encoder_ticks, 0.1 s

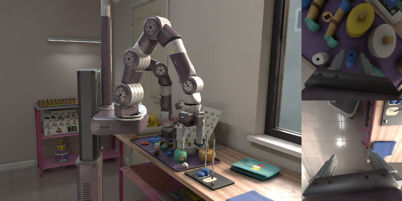R joints 40 16 13 121 0 31 14, 302 -396 288, 0 0 -100, 81 58 0, 94. L joints 1 8 94 76 -119 22 -5, 321 264 68, 21 33 -92, 84 -54 0, 46. Torso joints 829. Base. Camera 92 -1397 606, 5 99 -15, 100 -5 1
2507,2232,2192,3422,2047,2395,2207,94,2057,2139,3119,2913,689,2298,1995,46,829,0,0,2048

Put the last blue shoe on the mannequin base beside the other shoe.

2508,2242,2180,3429,2047,2390,2207,94,2055,2227,3112,2858,636,2313,2058,46,831,0,0,2048
